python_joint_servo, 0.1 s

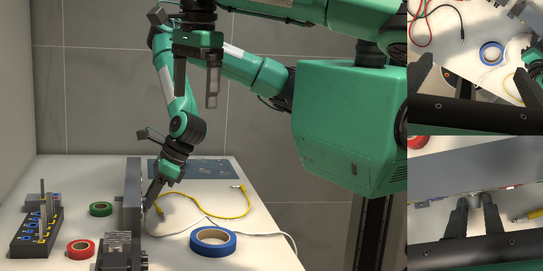R joints -63 145 48 123 -113 65 -64, 551 -201 84, 41 -17 -90, -39 -92 -1, 21. L joints 124 18 -97 84 -59 97 -115, 567 32 392, 0 0 -100, 0 -100 0, 110. Torso joints 574. Camera 993 767 545, -50 -82 -26, -86 51 5
right.servo_j([-1.103, 2.538, 0.830, 2.142, -1.973, 1.130, -1.123])
right.gripper.move(0.021)
left.servo_j([2.159, 0.322, -1.701, 1.461, -1.027, 1.694, -2.005])
left.gripper.move(0.110)
torso.move(0.574)

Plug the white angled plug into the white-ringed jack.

right.servo_j([-1.103, 2.537, 0.829, 2.145, -1.979, 1.132, -1.118])
right.gripper.move(0.028)
